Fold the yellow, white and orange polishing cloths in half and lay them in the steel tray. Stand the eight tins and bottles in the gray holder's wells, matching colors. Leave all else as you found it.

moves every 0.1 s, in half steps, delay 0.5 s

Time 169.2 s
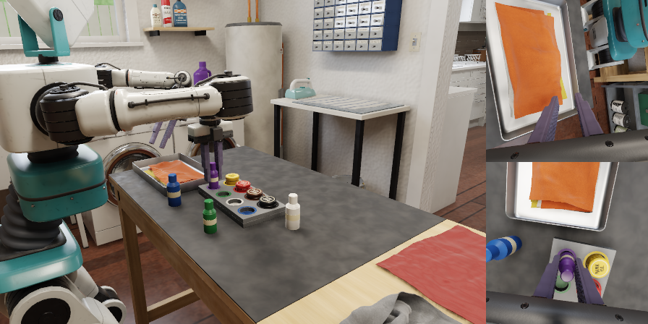C519 R474603512500600501582500557028e493529438 L417591571463583458432445452032e368530591

R500510500
R500500500
hold
hold
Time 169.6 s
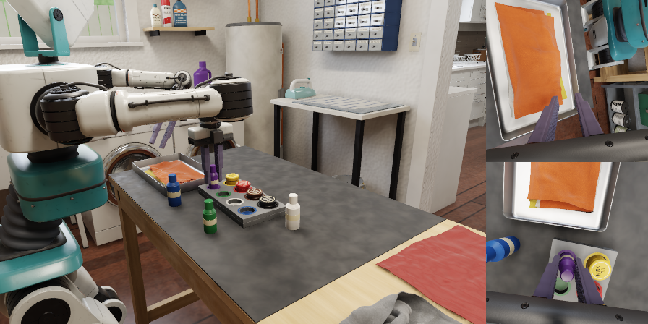C519 R474605512500600501582500557028e493530439 L417591571463583458432445452032e368530591

hold
hold
hold
R500500500500500500512
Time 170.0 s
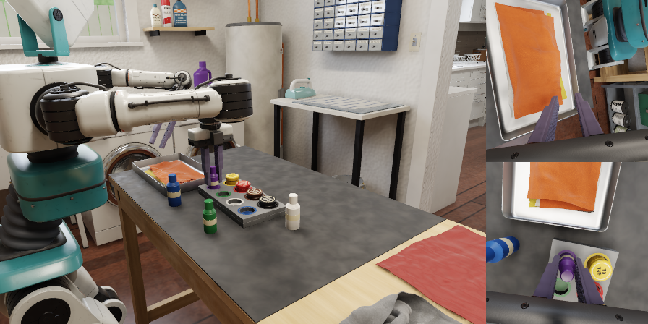C519 R474605512500600501582500557028e493531439 L417591571463583458432445452032e368530591

hold
hold
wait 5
R500478500
R500454500
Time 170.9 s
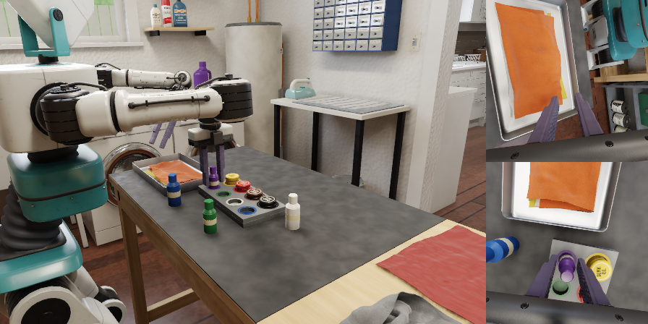C519 R474605512500600501582500557040e493531439 L417591571463583458432445452032e368530591

R500438500499500499500
R500434494497500500506
R507446476
R516464452500502500510
R520482433
R518492423
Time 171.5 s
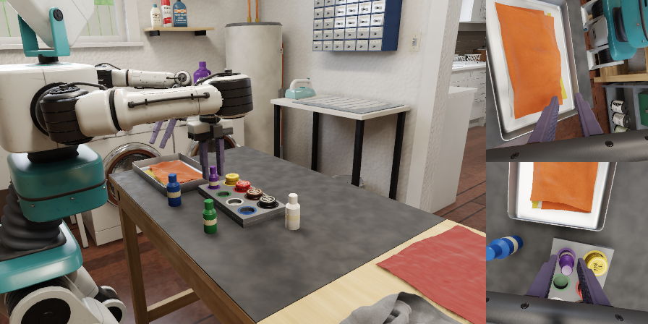C519 R474597512500600500582500557040e493527439 L417591571463583458432445452032e368530591

R511498419
R506500419
R500500419
R497500419
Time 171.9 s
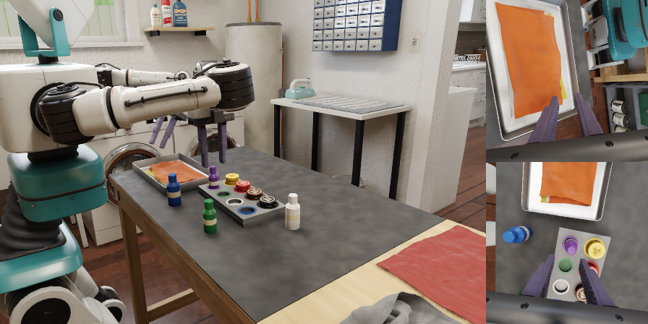C519 R476588504500600500583500556050e494523433 L417591571463583457432445452032e368530591

R494502419e482498424
R494502419e477504423
R491506417e470510416
R489516417
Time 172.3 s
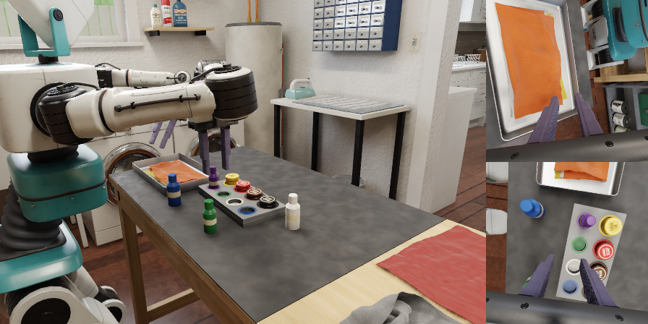C519 R479588484500600501583499556050e494525410 L417591571463583457432445452032e368530591

R490526432
R494540455
R498562476
R500576489
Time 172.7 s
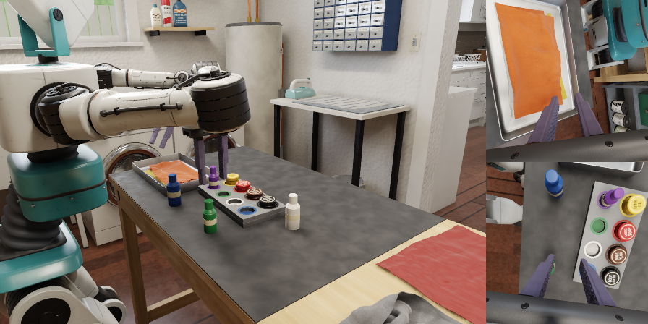C519 R478588468501600501583499556050e491525396 L417591571463583457432445452032e368530591

R501564496
R500544500
R499522501
R500506500
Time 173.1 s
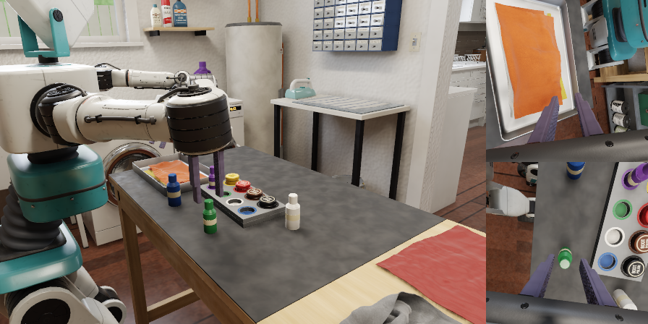C519 R476595455500600500583499556050e484529381 L417591571463583457432445452032e368530591

hold
hold
R500500500500498500497
hold
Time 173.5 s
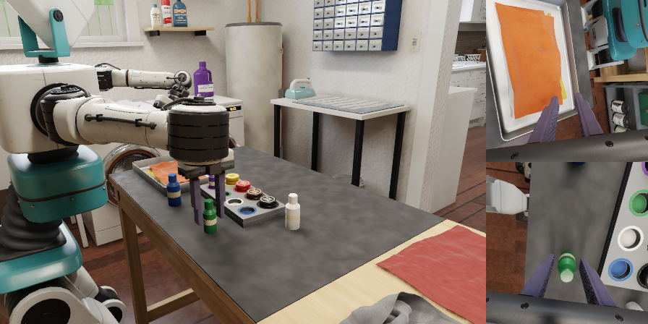C519 R476608454500600500583500556050e483534380 L417591571463583458432445452032e368530591

hold
R500500500500502500497
hold
R500500500500500500497
hold
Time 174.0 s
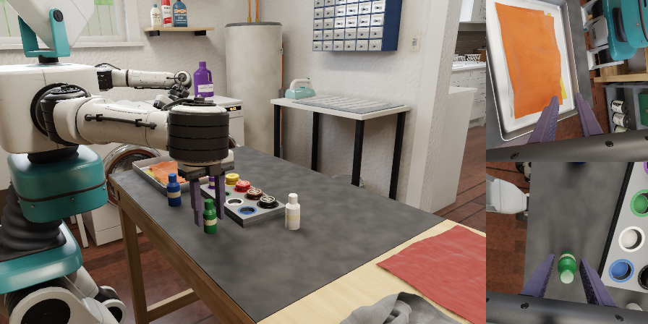C519 R476608454500600500582500557049e483534380 L417591571463583458432445452032e368530591

R500500500500500500497
hold
R500500500500500500497
hold
